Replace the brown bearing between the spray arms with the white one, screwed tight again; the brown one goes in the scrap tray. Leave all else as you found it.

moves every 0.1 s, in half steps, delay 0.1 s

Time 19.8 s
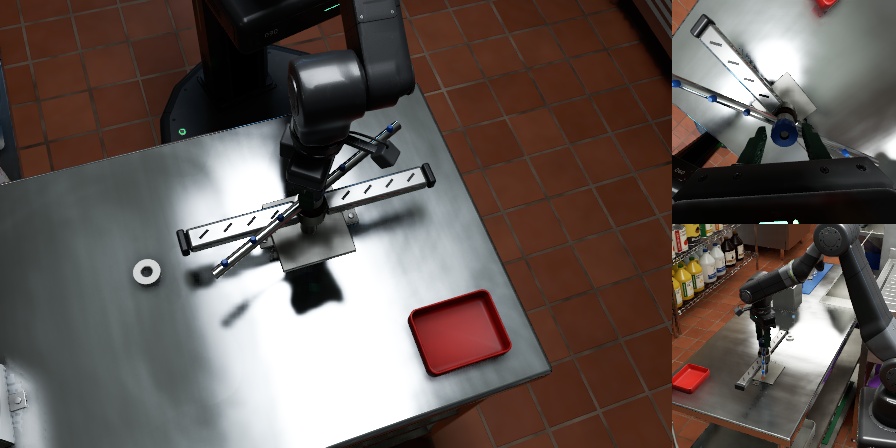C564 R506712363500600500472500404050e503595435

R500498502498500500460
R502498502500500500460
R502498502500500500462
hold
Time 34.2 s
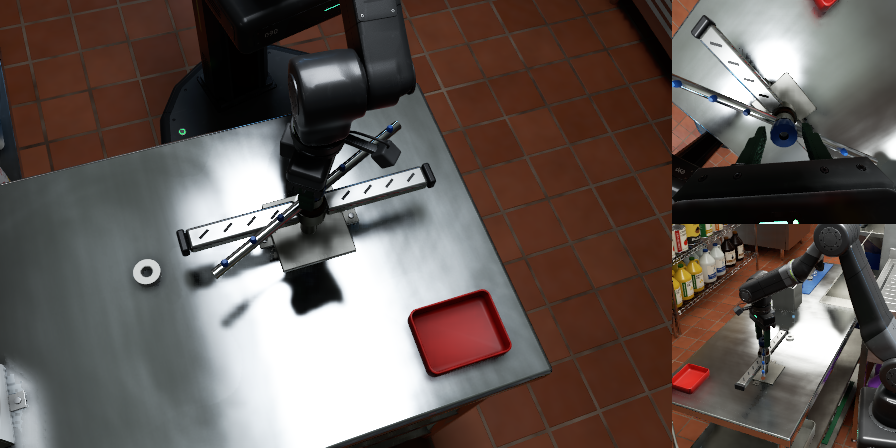C564 R506711363500600500471500404051e503595435

R500500502498500500460
R500498502500500500460
hold
hold
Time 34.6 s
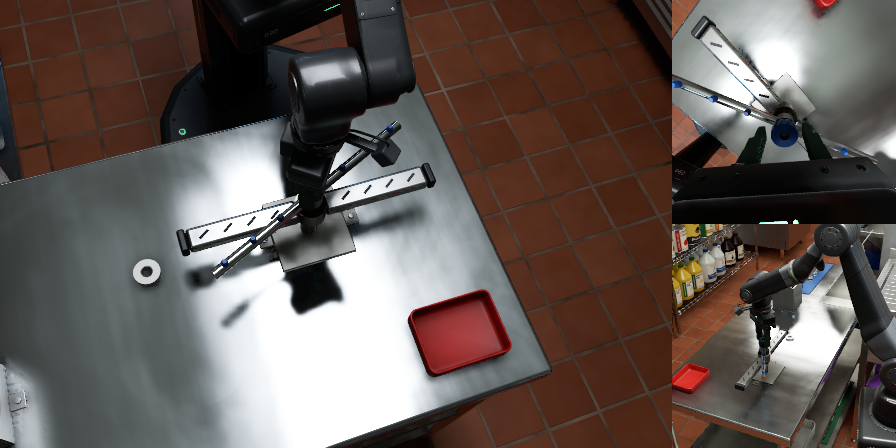C564 R506711363500600500471500404043e503595435

R499500504500500500463
hold
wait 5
R500498502500456500500
R500498502500414500500
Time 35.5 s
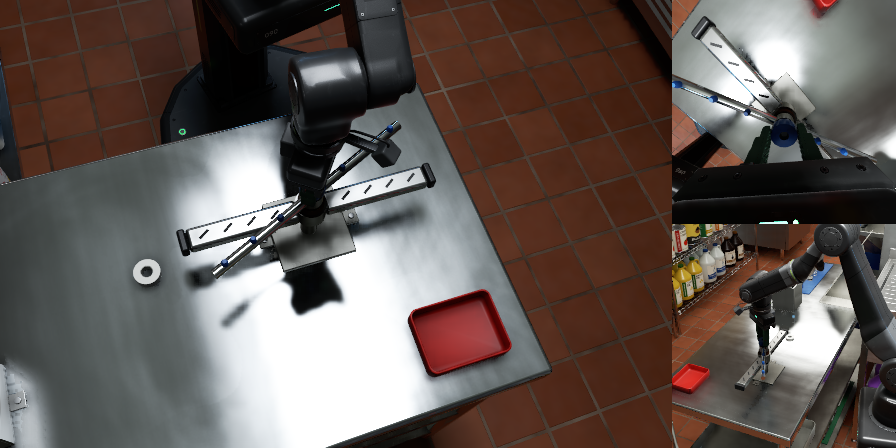C564 R506711363500600500471500404036e503595435

R500498502500400500500
R500498502500400500500
R500498502500400500500
R500498502500400500500
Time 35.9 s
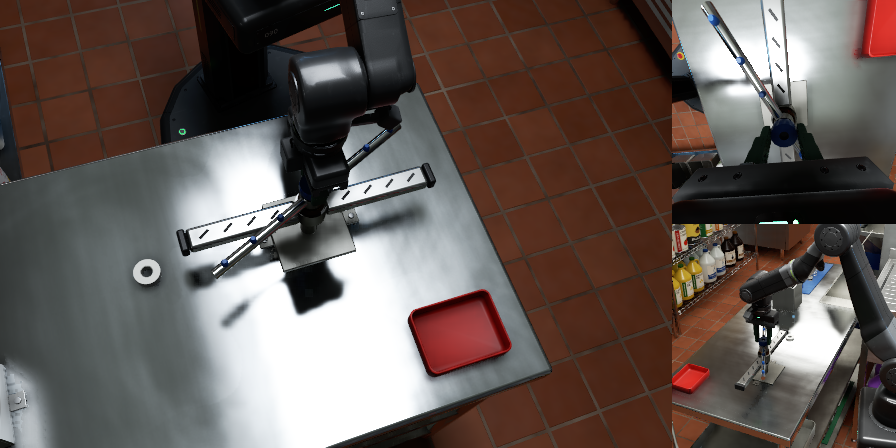C564 R506711363500600500549500413036e503595435

R500498500500398500500
R500498500500398500500
R500498500500400500500
R502498500500400500500
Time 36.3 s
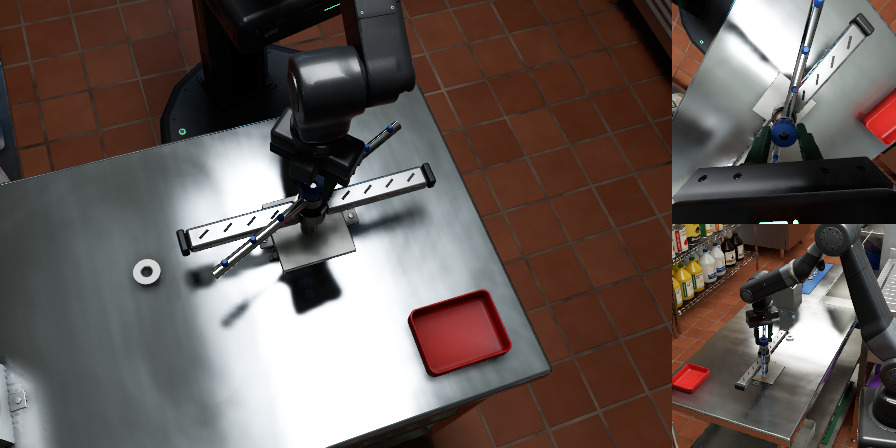C564 R506711363500600500596500473036e503595436

R502496500500400500500
R502496500500400500500
R502496500500400500500
R502496500500398500500
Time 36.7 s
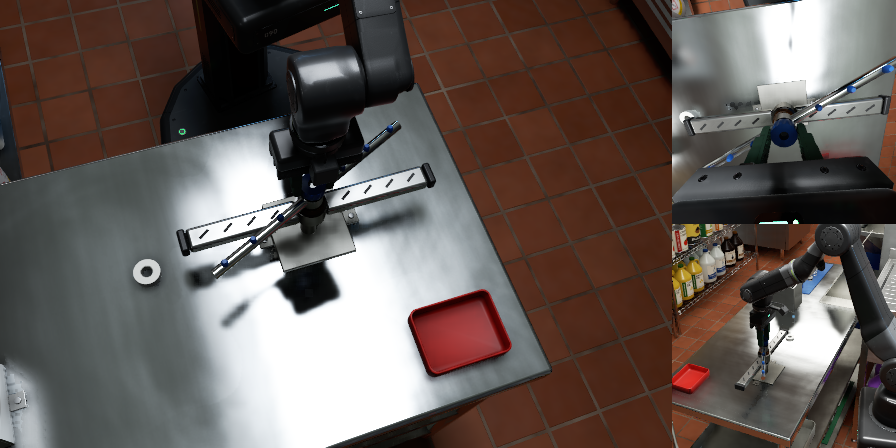C564 R506711363500600500588500548036e503595436

R504496501500398500500
R504496501500400500500
R504496501500400500500
R504496501500400500500
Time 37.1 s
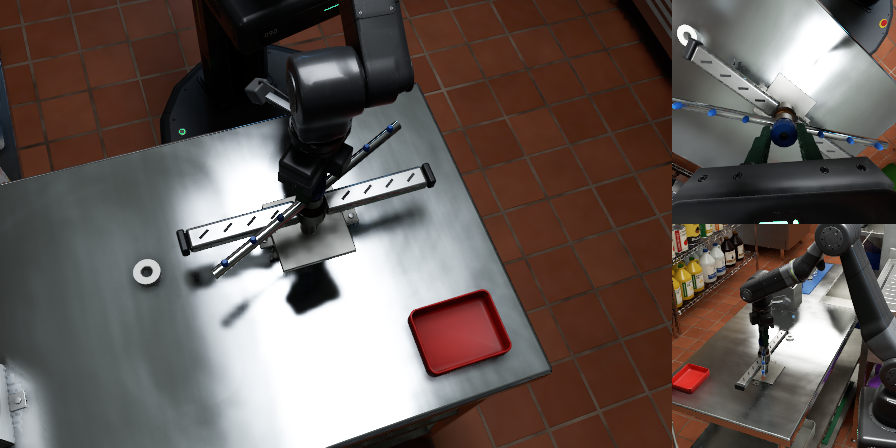C564 R505711363500600500530500596036e503595436

R506496501500400500500
R506496503500398500500
R506496503500398500500
R506494503502400500500
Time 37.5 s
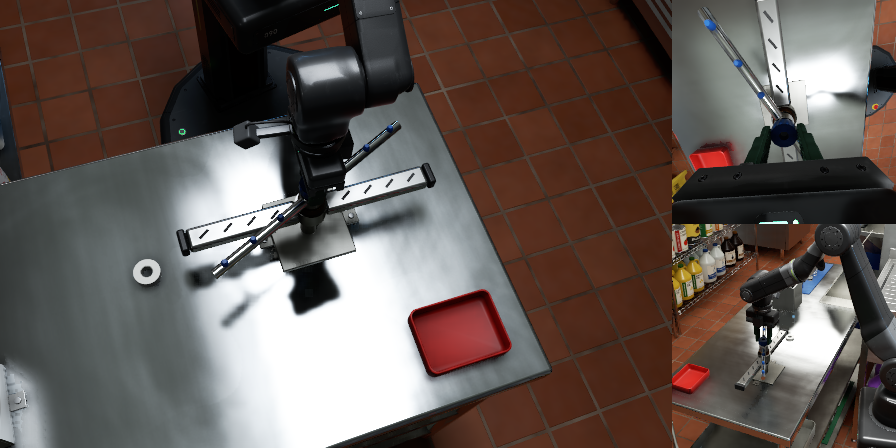C564 R505711363500600500463500593036e503595436

R506494503502400500500
R503494505500398498500
R503494505500398498500
R503498505500408500500
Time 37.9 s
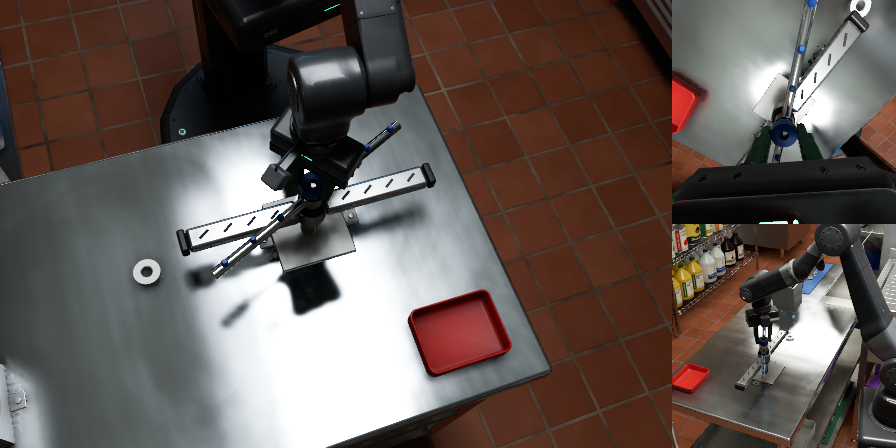C564 R506711363500600500408500540036e503595436

R503498505500444500500
R503498505502480500500
hold
hold
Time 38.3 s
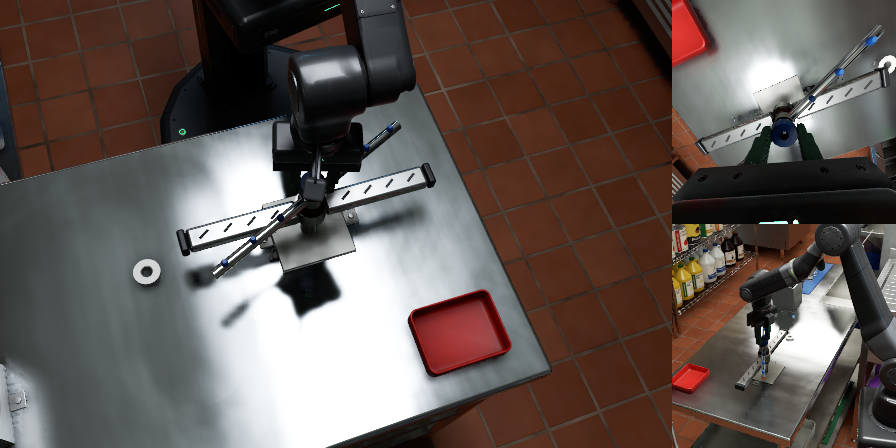C564 R506711363499600500400499496036e503595436

R501482504
R497470506500502498500
R476472520498506498500
R451486533500512500500
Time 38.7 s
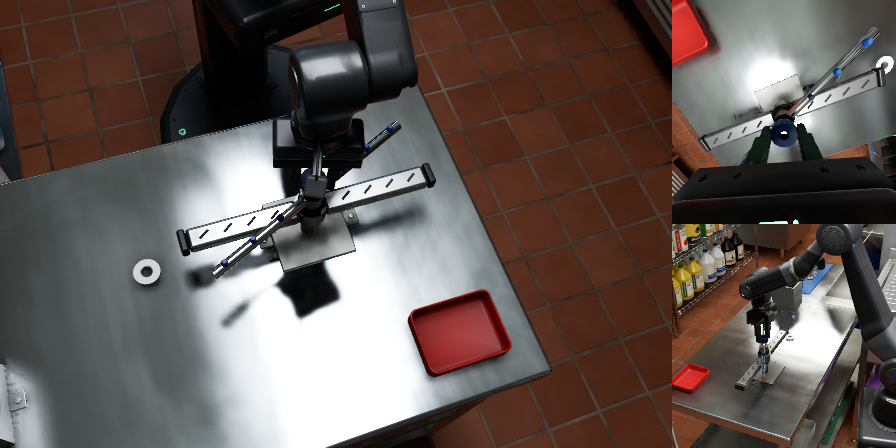C564 R505707364500600500400500497036e501592439

R430512546500518500500
R421536550500522500500
R421550550500526502500
R424556549500528502500
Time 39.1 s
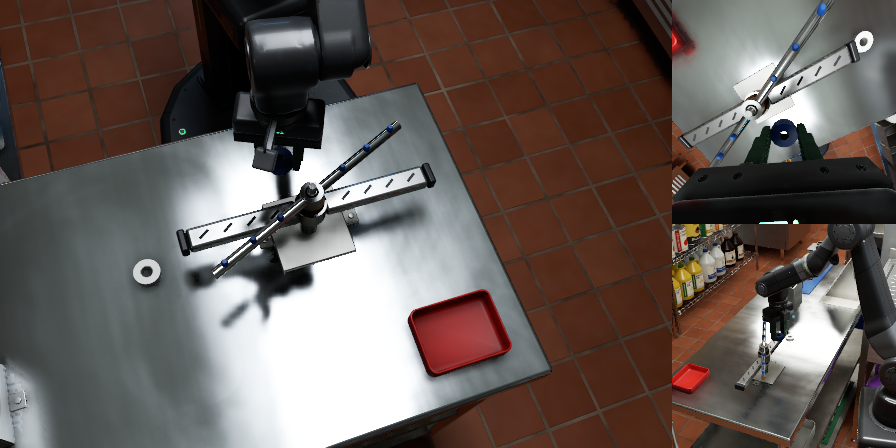C564 R492710372501600500400501509036e496590442

R428562547500526500500
R430568546500526500500
R437574541500524502500
R449576535500520502500
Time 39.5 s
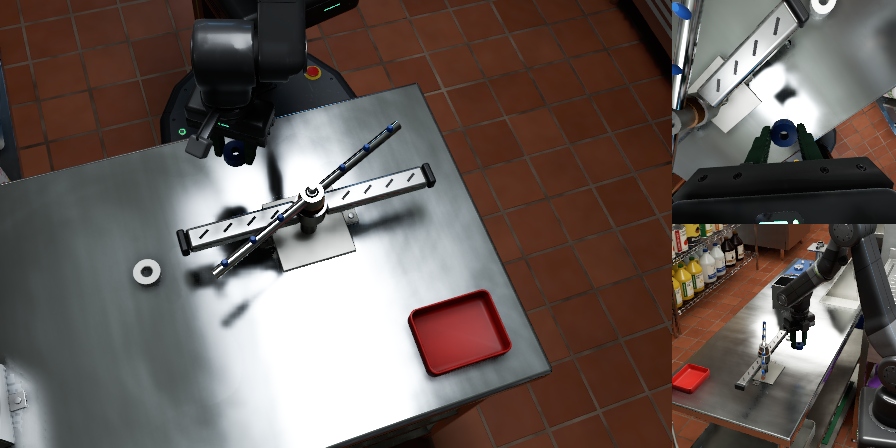C564 R474726383501600500405501532036e488594435

R467566524500516502500
R483550513500510500500
R495528507500504500500
hold
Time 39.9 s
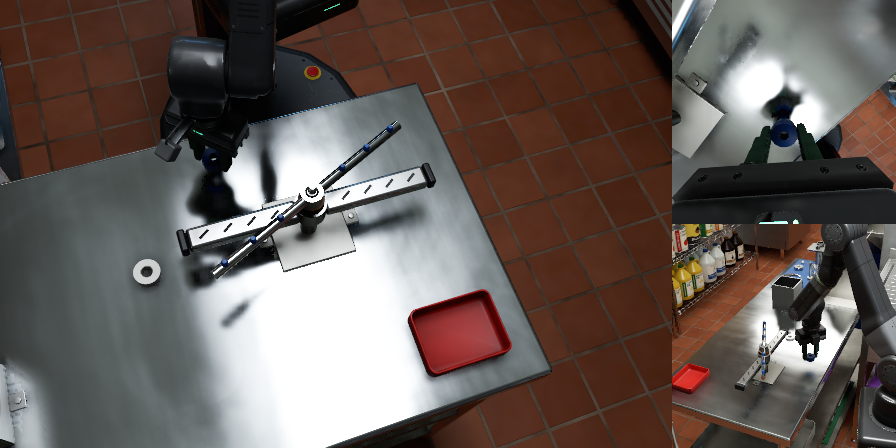C564 R467739388500600500409500541036e485599427

hold
hold
hold
R500498502
R500506502
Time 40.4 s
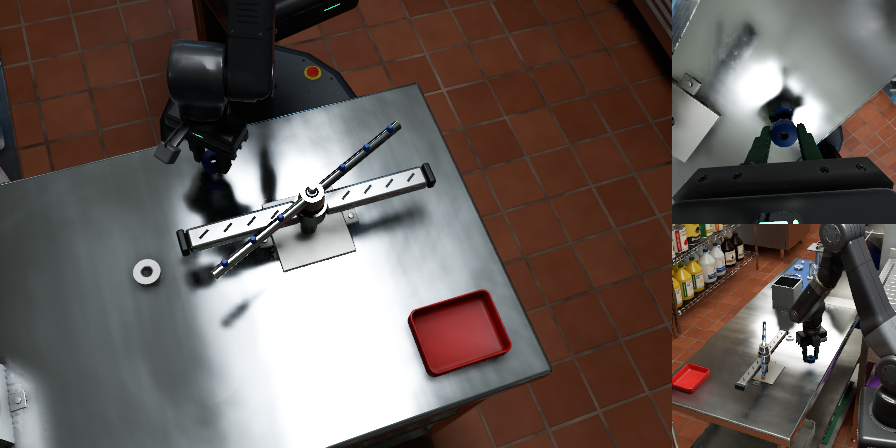C564 R467740388500600500409500541036e485599427

R500524502
R502528500
R502516500
R502504502500500500526
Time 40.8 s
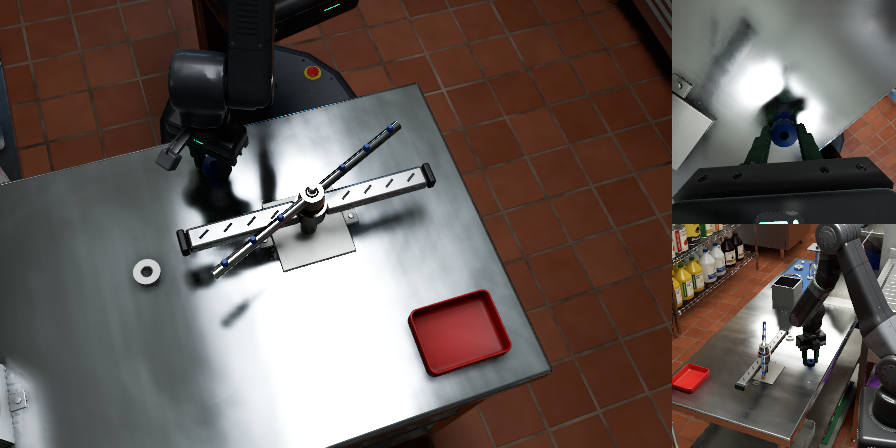C564 R467745388500600500409500541036e485602423

hold
R500500502
hold
hold
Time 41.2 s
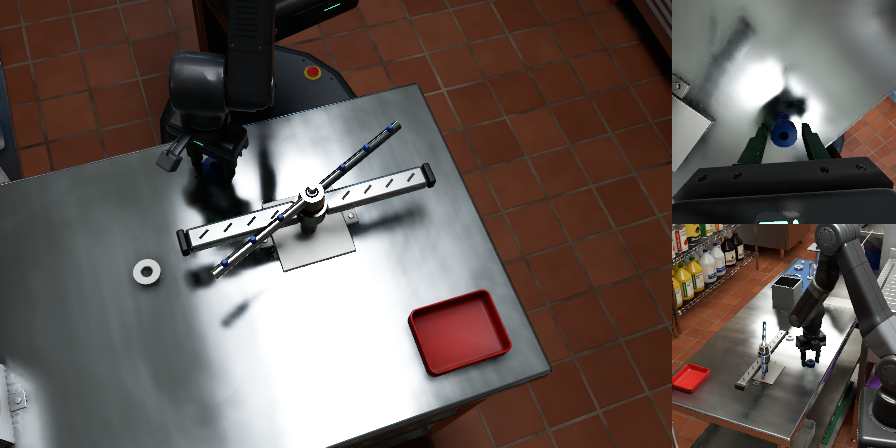C564 R467745388500600501409500541062e485603422

hold
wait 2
R502478502
R502452500498500502500
R509426496489500504500
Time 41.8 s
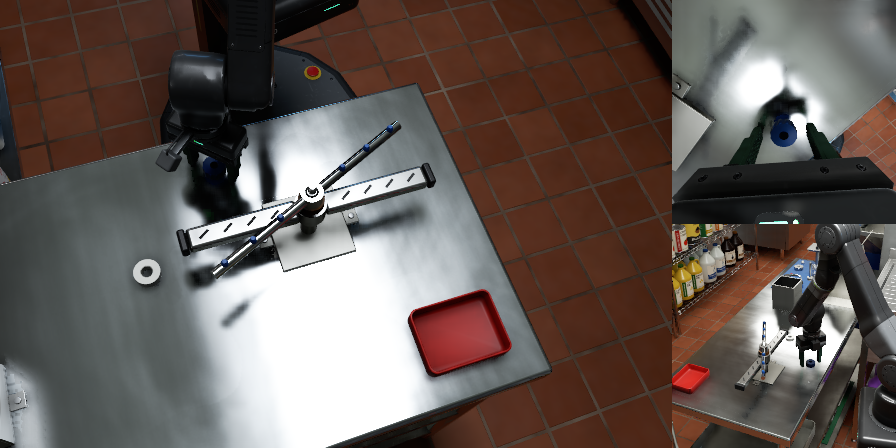C564 R467742387500600500409500541062e485599426

R521410488480500508500
R535408476473498511500
R547414468471498513500
R554422463469498512500
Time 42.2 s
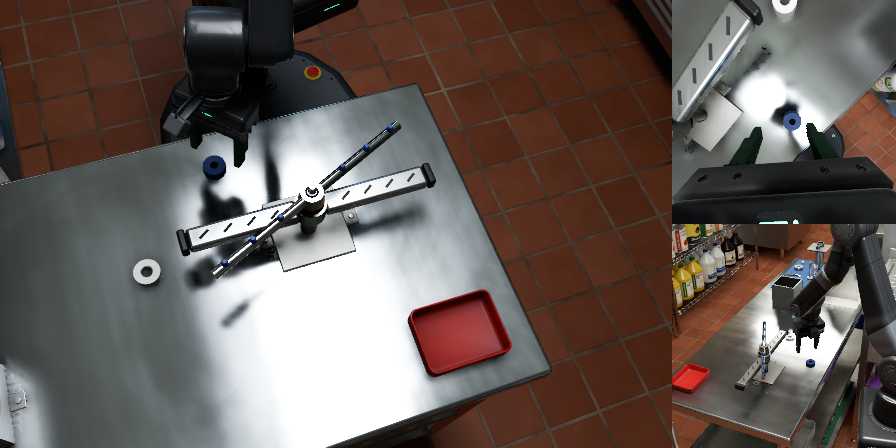C564 R473723383493599484409500540062e491588445

R561428459467498514500
R565436455467498514500
R572444453467496514500
R579454450467496512500
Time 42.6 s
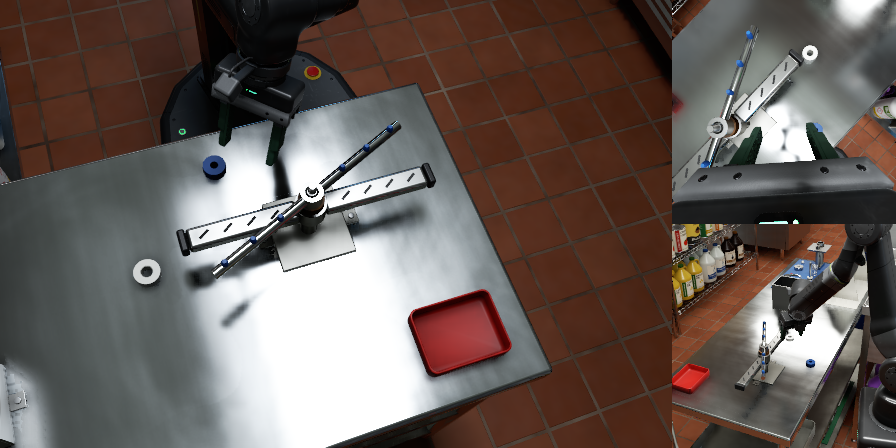C564 R486708374483590461408499539062e496585455

R581466450470498510500
R571498457472498509500
R558530464478498508500
R532550480487498504500
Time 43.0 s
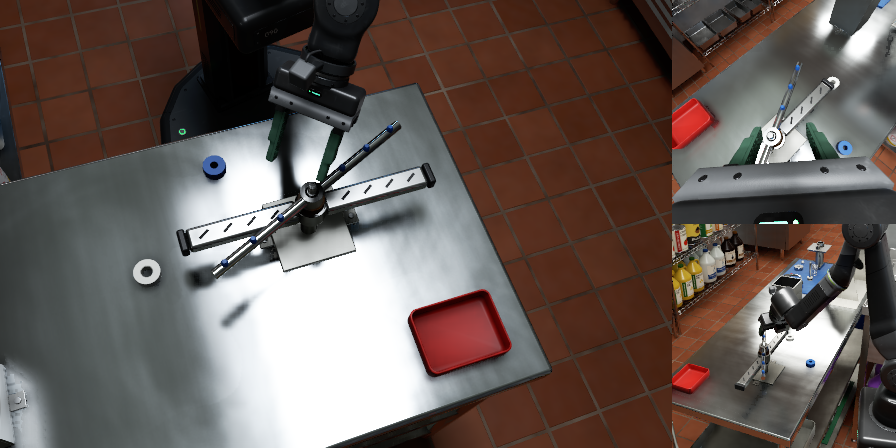C564 R503704363476578442407499537062e502588449

R509552494
R496548501
R496538501
R498520502
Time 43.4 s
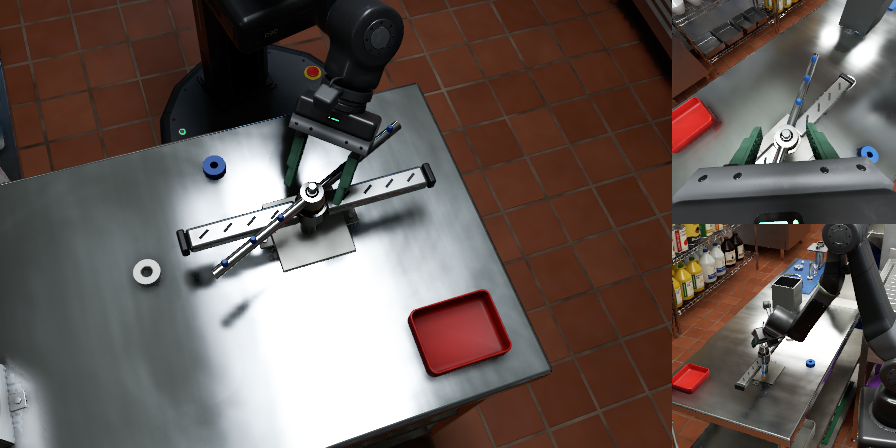C564 R505715361476575439407500537062e503593439

R500506502
hold
hold
hold
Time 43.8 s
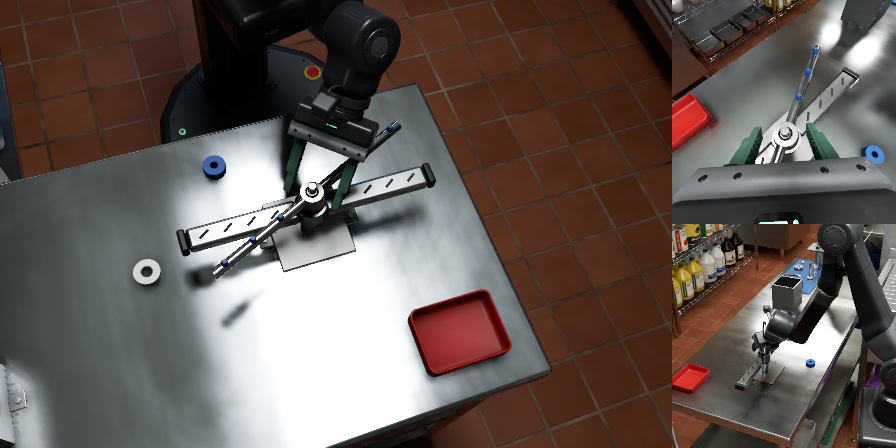C564 R505717361476575439407500537062e503593438

hold
R498498502
R498498500
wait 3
R500498502500500500460
R500498502500500500460
R500498502500500500460
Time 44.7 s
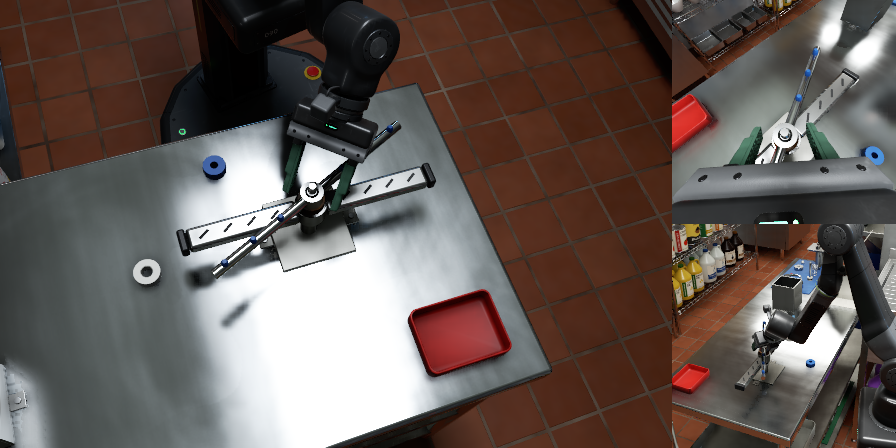C564 R505716361476576439407500537062e503593438

hold
hold
R500498502500500500460
hold
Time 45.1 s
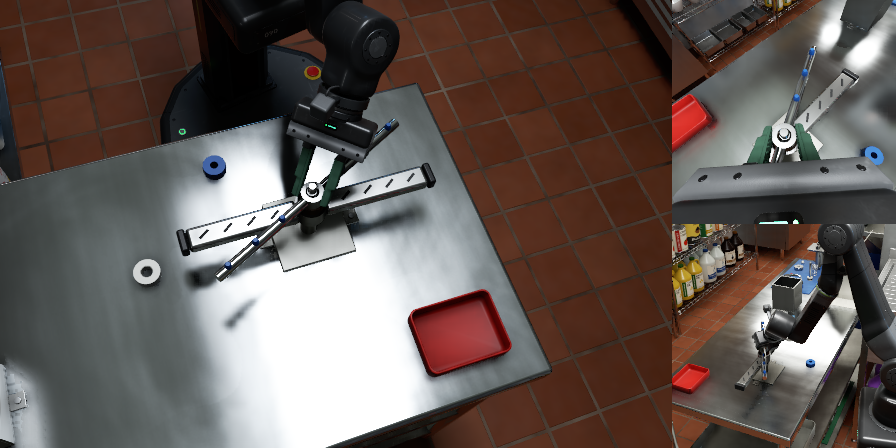C564 R505716361476576439407500537031e503593438

hold
R500488502
R500466502
R502448502
R502442502
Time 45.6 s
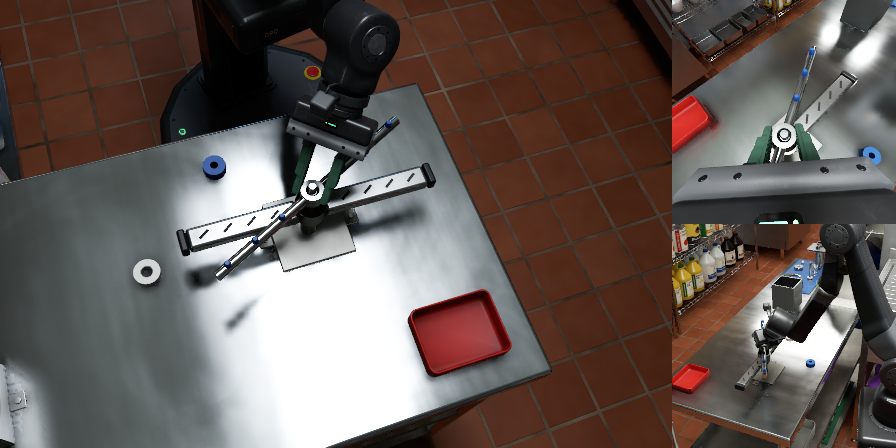C564 R505712361476576439407500537031e502590443

R494458521500502500500
R480486553500506500500
R471512578498508502500
R469532588498510500500
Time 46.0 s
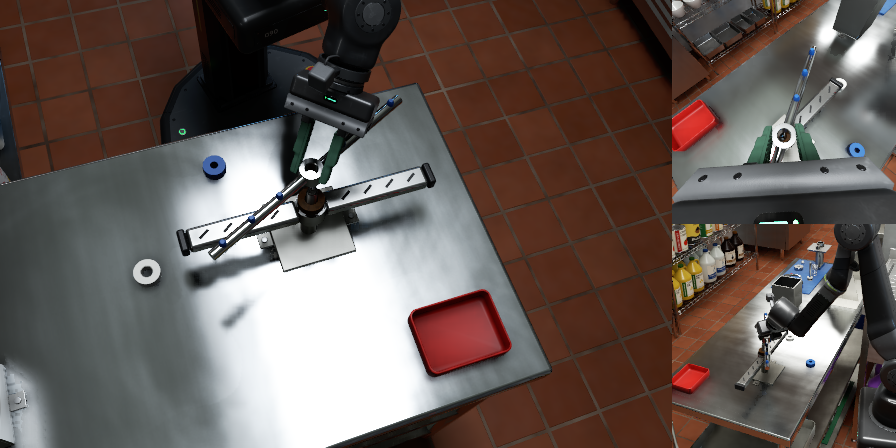C564 R502706369474576440408500539031e500586452

R474552581500512500500
R479572567502512500500
R487588548502512500500
R492594529500512498500
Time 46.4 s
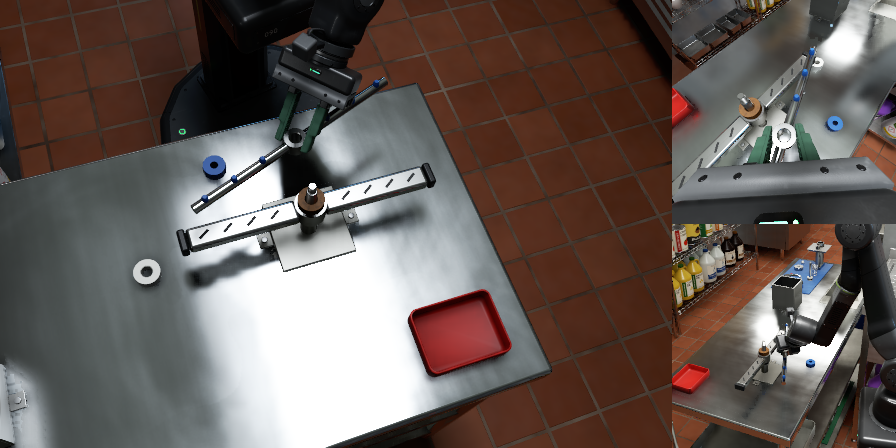C564 R497719385469575442412500547031e502591441

R497586514500508498500
R499566506500506500500
R499538504
R499514504
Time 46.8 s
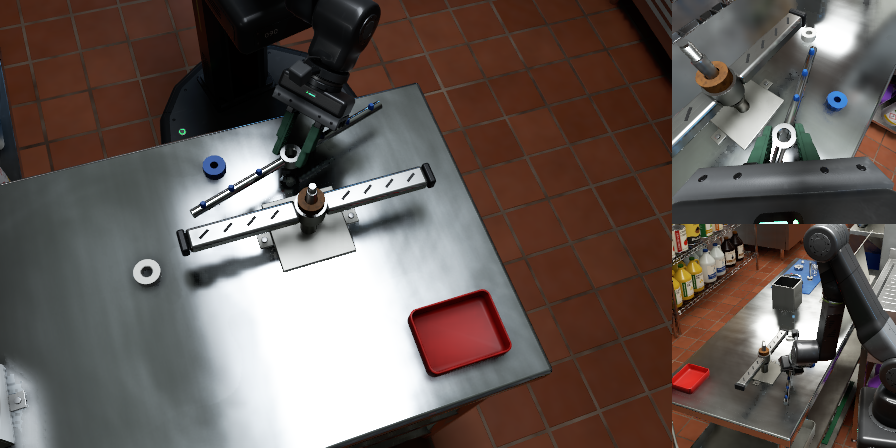C564 R497737387465575444415500553031e505603424

R499500504
hold
hold
R500516502
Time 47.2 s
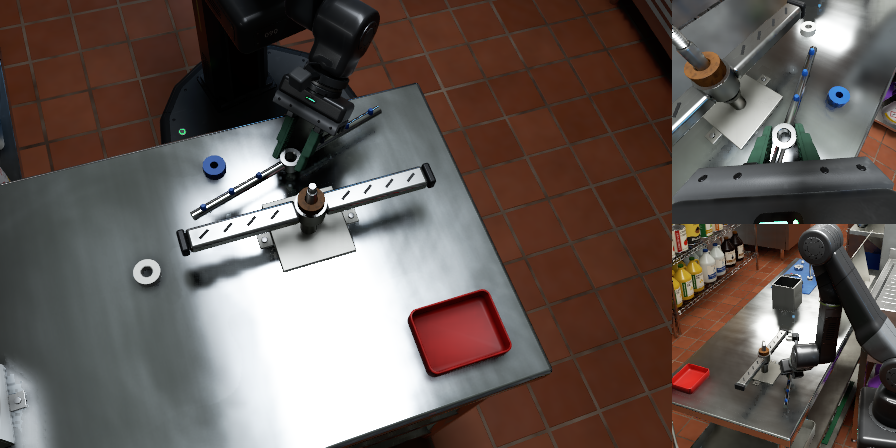C564 R497737387465575444415500553031e505603424

R500532502
R500526500
R500512500500500500531
hold
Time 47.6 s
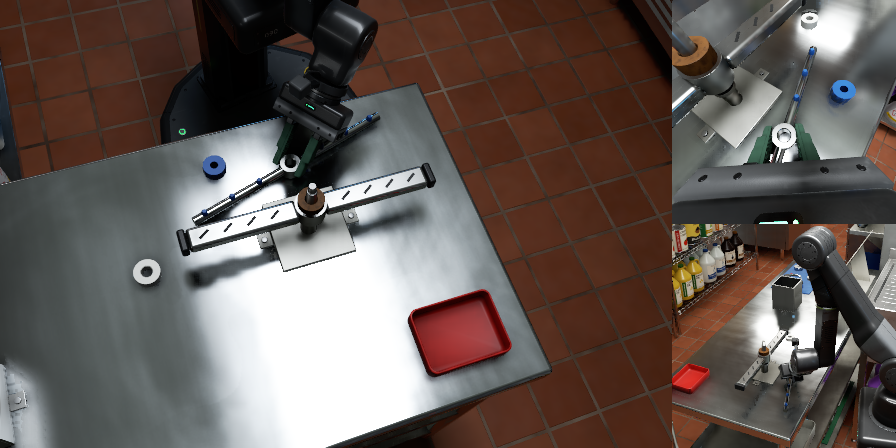C564 R497743387465575444415500552031e506609418

hold
hold
hold
hold
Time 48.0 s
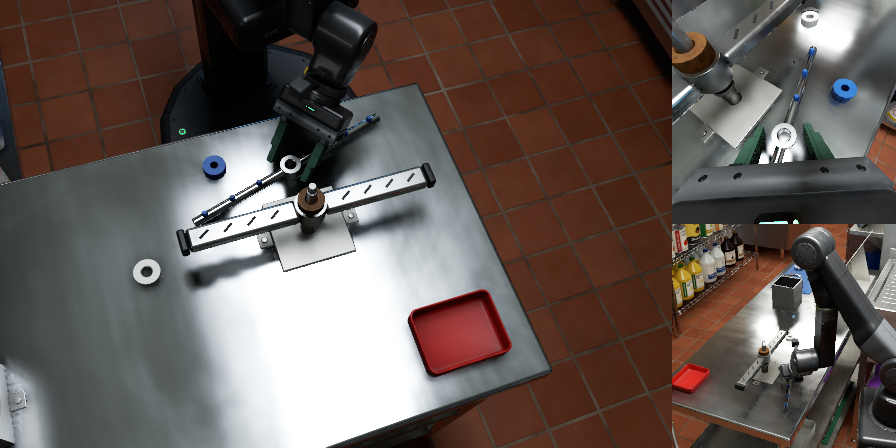C564 R497743387465575444415500553062e506609418

hold
hold
R500472502
R500444502
R502424500500496500500
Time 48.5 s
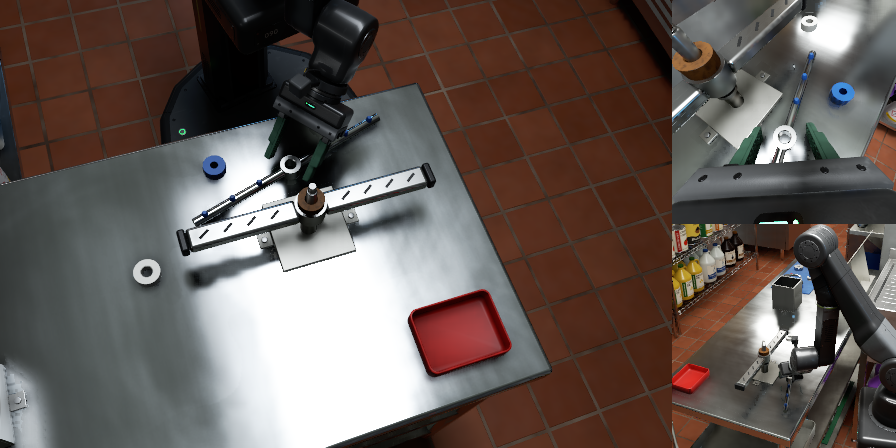C564 R497739387465575444415500553062e506606420

R503416493498494500500
R507412483498492502500
R511414474498490502500
R514420460496490501500
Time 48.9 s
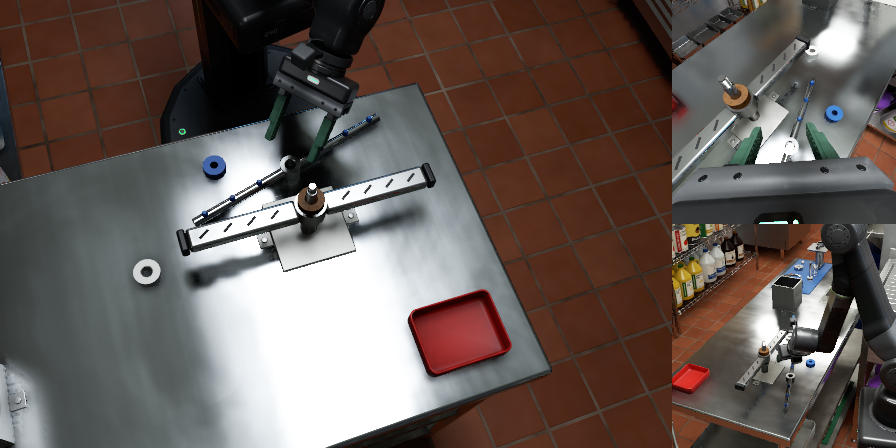C564 R498718383469575441412500547062e501589445

R516428448495490503500
R522440437495490503500
R526454430498490502500
R523482431498492502500
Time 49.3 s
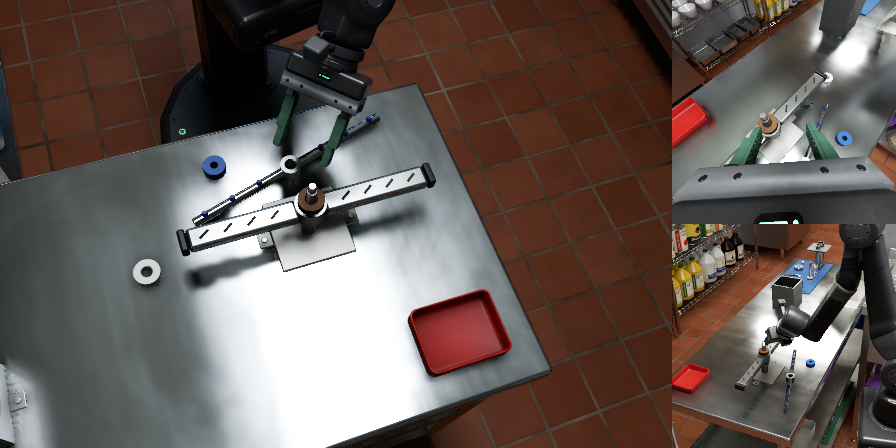C564 R503705370472573437408500540062e501586452

R519512441498494502500
R511542465498496502500
R504560491498498500500
R500562502
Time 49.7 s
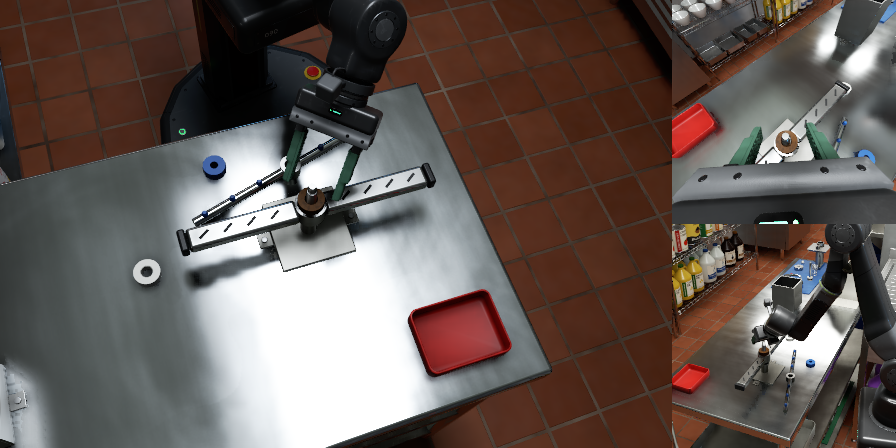C564 R505711361473572436407499537062e503590444

R499550504
R499530504
hold
R500500502
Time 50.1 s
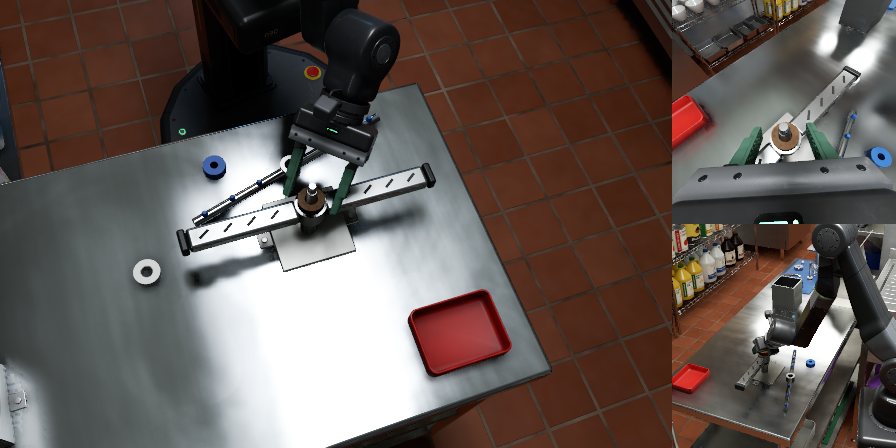C564 R505720361474572435407500537062e503596433

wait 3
R500498502500500500460
R500498502500500500460
R500498502500500500460
hold
R500498502500500500460
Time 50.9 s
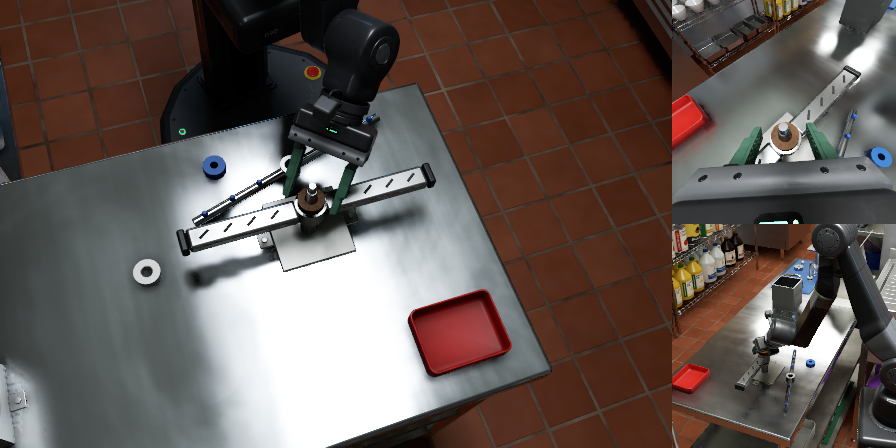C564 R505720361474572435407500537048e503596433

R502498502500500500461
hold
hold
R500484502
R500458502
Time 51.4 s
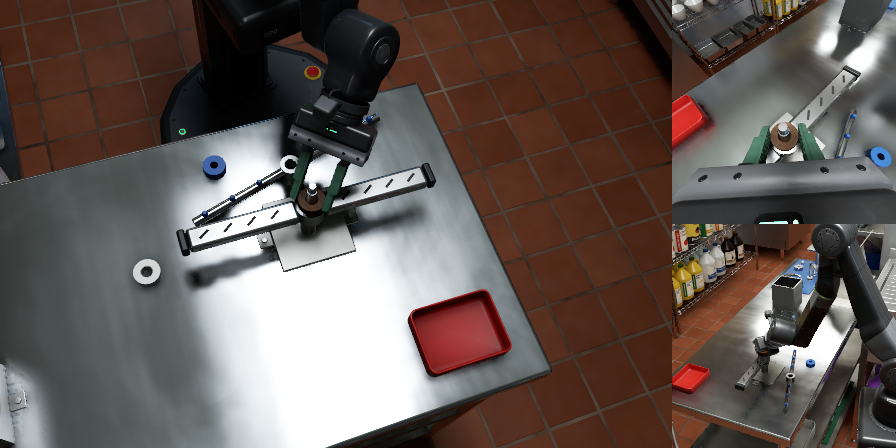C564 R505720361474572436407500538039e503596433

R502436502
R502428502
R518442489
R547470466
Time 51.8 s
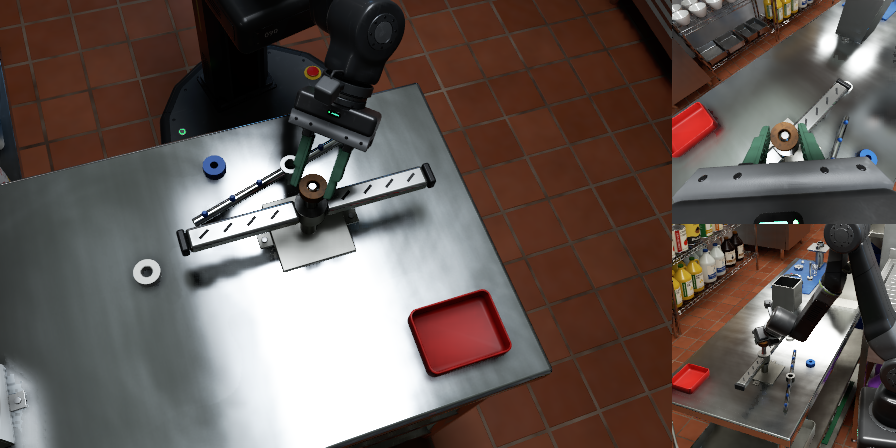C564 R506707361474572435407500537039e503589446

R571498446
R581518440
R583526440
R580530442498498500500
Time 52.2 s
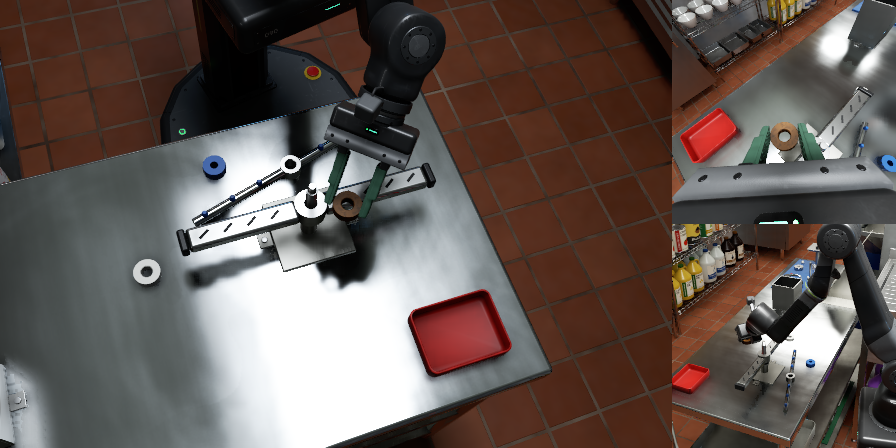C564 R521707349474572436407500538039e515596437

R578532442
R580536442
R580538442
R578538444
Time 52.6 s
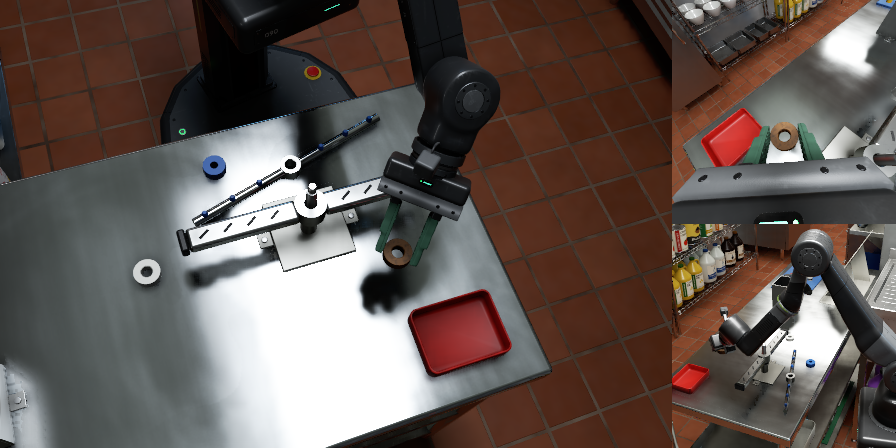C564 R539716336474572436407500537039e527609427

R576542445
R573546447
R562546455
R541540469
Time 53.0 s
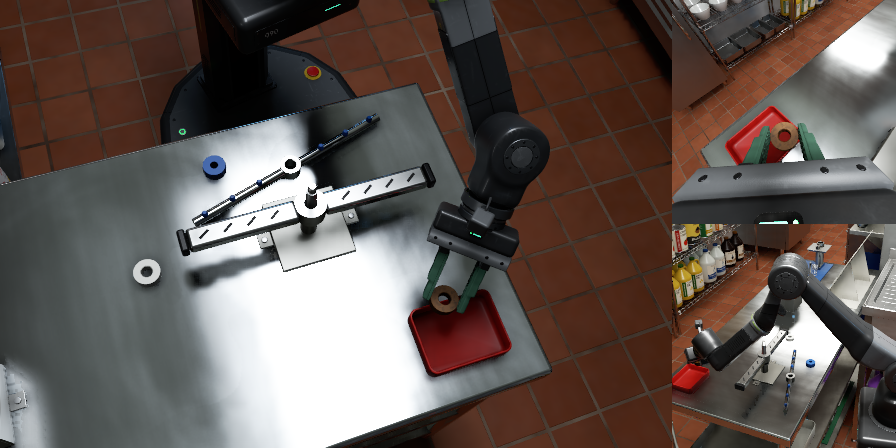C564 R554724324474572436407500537039e537621420

R521526484
R507508495
hold
hold
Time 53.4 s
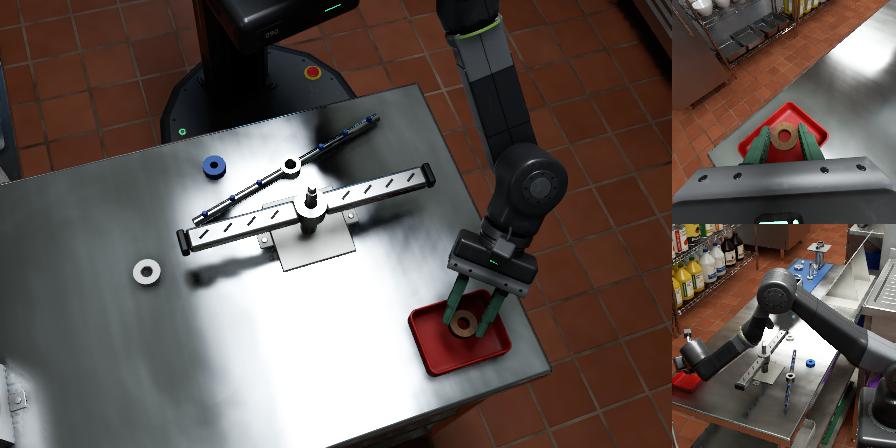C564 R560731320474572435407500537039e541629417

hold
R500522502
R500542502
R500548500
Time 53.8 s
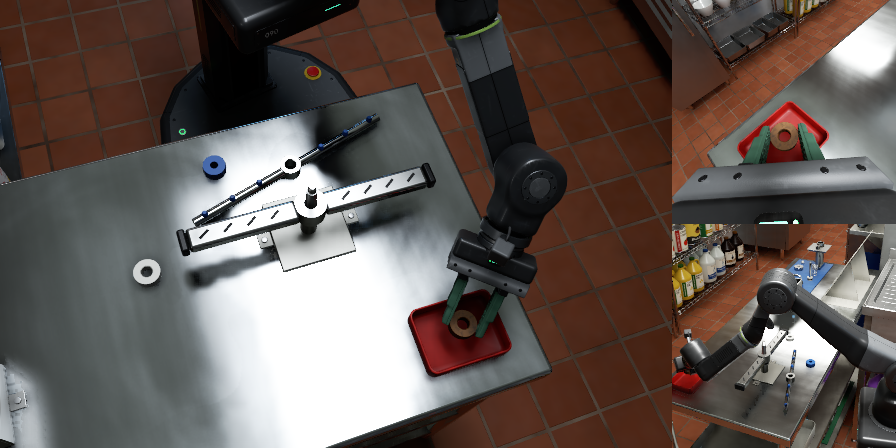C564 R560733320474572435407500537039e541630416

R500542502
R500528502
R500512502500500500514
hold
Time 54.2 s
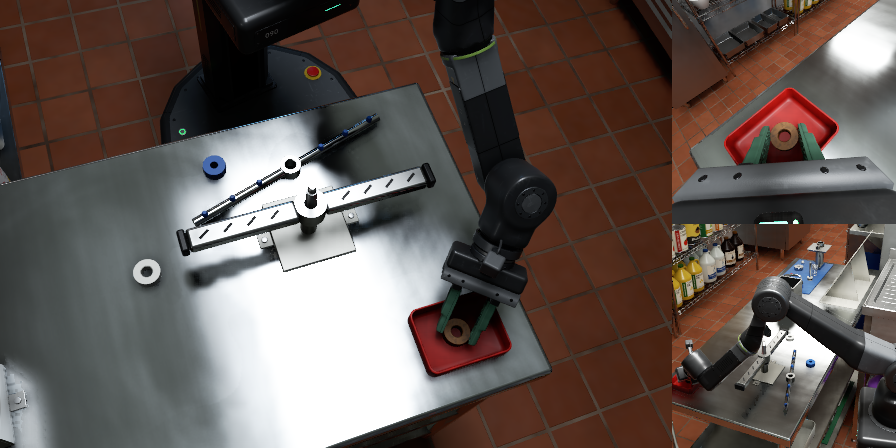C564 R561742319474572435407500537039e543636413

R500500502
hold
hold
R498498502
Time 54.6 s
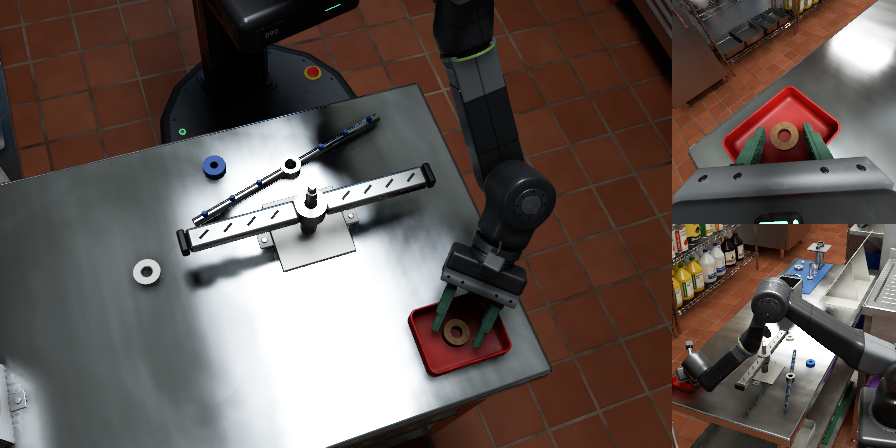C564 R560742320474572435407500537053e543636413

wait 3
R500466502
R496436499500498500509
R475422493498492500500
R450428484498488500500
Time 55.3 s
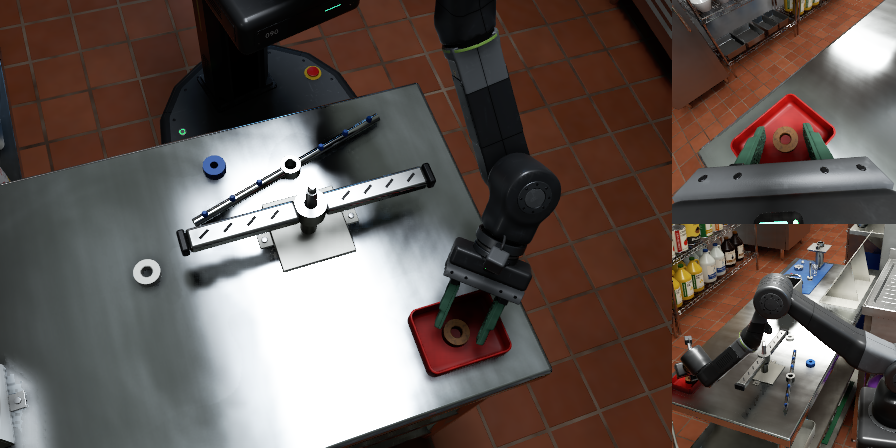C564 R560736319475572435407500536053e542631415

R426444480502486500500
R408462480504484503500
R399476483504482503500
R399482487506480503500
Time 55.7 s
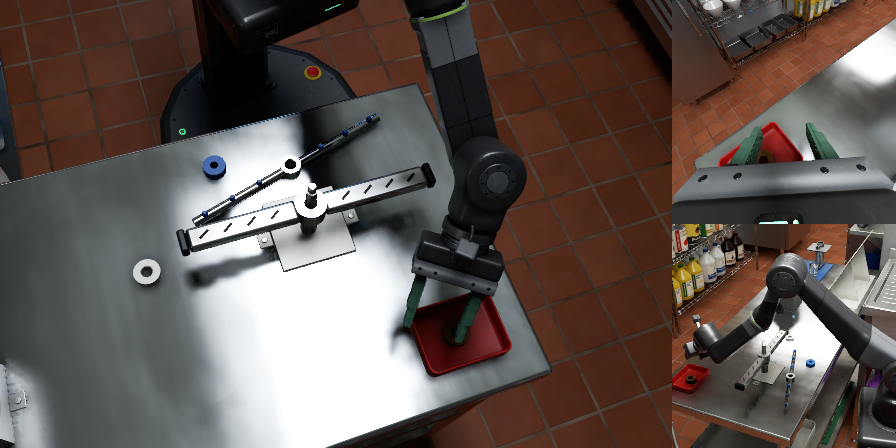C564 R545723315481572433403499526062e529620416

R398486491505480505500
R397490495505478505500
R398494499504476503500
R398494501504476503500
